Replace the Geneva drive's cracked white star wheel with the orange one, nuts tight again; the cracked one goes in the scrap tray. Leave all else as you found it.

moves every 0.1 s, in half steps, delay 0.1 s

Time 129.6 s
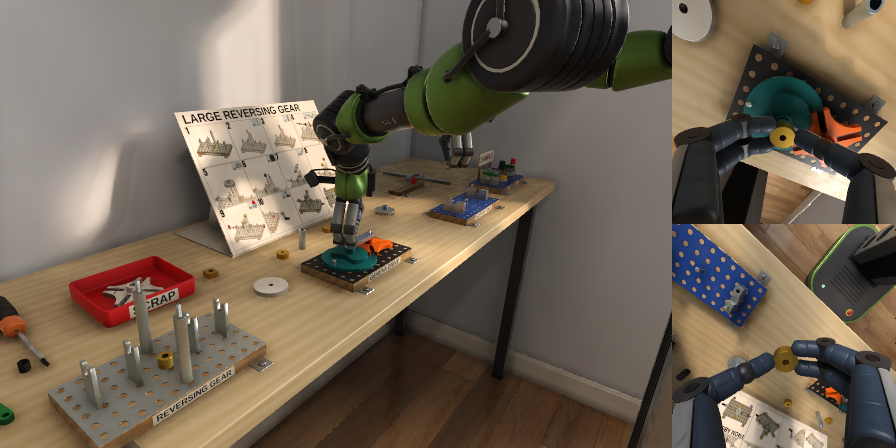C520 R564554494500600500511500401016t500483629i512516630m488517631e632489422 L507578442499600499546501589017t500518629i512484629m488484629e541492357

L503500498502658499500
L503500498501658497500
L502500496501658497500
L502500496498658497500
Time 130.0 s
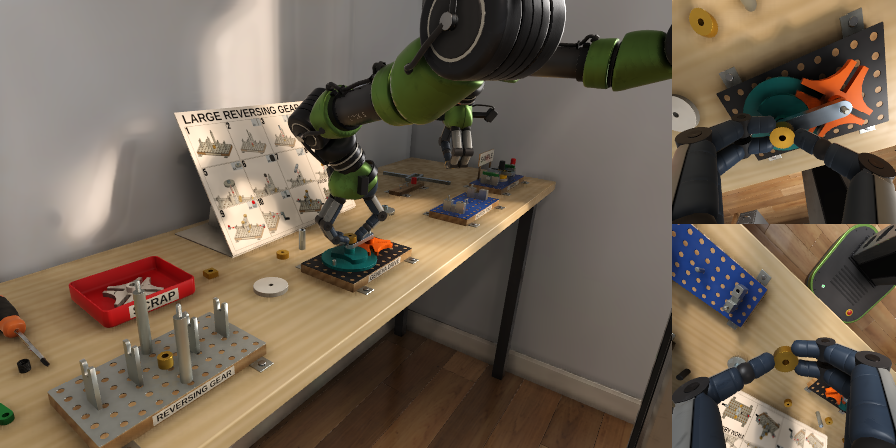C520 R564554494500600500511500401016t500483629i512516630m488517631e632489422 L507578442499600501598501521017t500517629i512484630m488483630e533489370

Ri500496498m500494497 L501500497499658498500
L501500497497660499500
L500498496497660499500
L500498496497660499500
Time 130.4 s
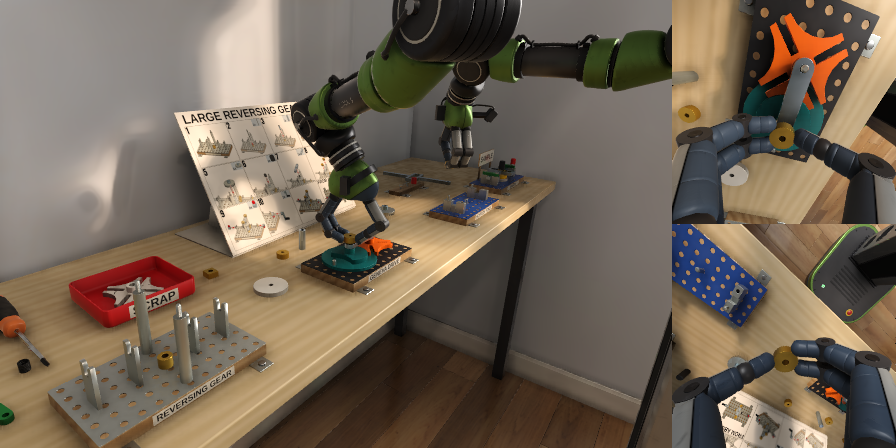C520 R564554494500600500511500401016t500483629i512515630m488517631e632489422 L507578441499600501584501445016t500517629i512484630m488484630e529486380

L500498496497658499500
L499498498498658501500
L499498498498658501500
L499498498499658503500
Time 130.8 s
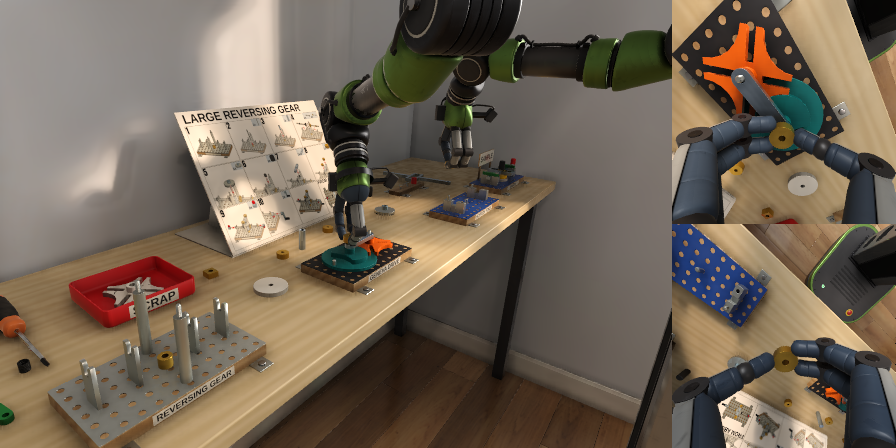C520 R564554494500600500511500401016t500483629i512515630m488517631e632489422 L507578441501600501510501400016t500517629i512484630m488484630e532484385

L499498498499660503500
L499498498499660503500
L500498500499660503500
L500498500501658502500
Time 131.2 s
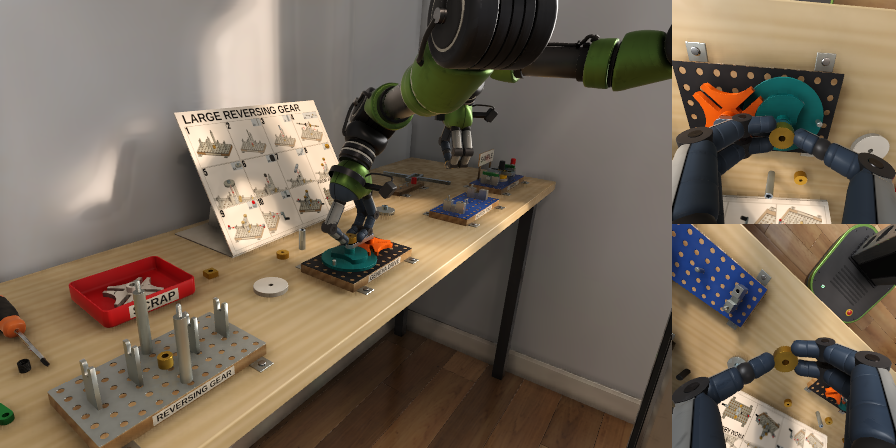C520 R564554494500600500511500401016t500483629i512515630m488517631e632489422 L507578441501600500421501439016t500517629i512484630m488484630e539489374

L500498500501660502500
L500498500503660501500
L502498499504658502500
L502498499504642502500
